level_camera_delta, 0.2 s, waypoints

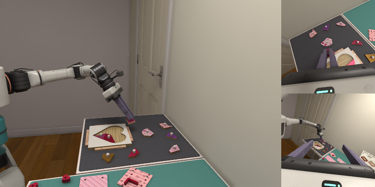R -467 116 334, 73 7 68, 67 -27 -69, 128. L -38 349 798, 58 81 -9, -15 0 -99, 10. Base. Camera 435, 1 28 96, 100 -3 0

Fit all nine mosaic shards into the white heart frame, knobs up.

R500500500 L496500490499519500490
